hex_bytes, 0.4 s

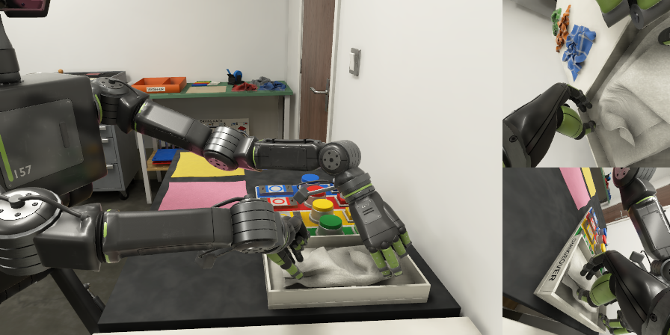R 77 437 558, 50 86 10, -4 -9 100, 25, tips 15 27 124, 24 67 125, 6 66 125, -10 40 66, -21 39 60. L 255 439 565, 49 86 10, -4 -10 99, 25, tips 15 -27 125, 24 -66 125, 6 -67 125, -10 -40 66, -21 -39 59. Base. Camera 494, -1 38 92, 100 2 0

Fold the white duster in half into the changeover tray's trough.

7408776A886D80D7C3BDC80080080080080080080080080080080080080080080073486C6B586E8057C6BE3800800800800800800800800800800800800800800800800800800
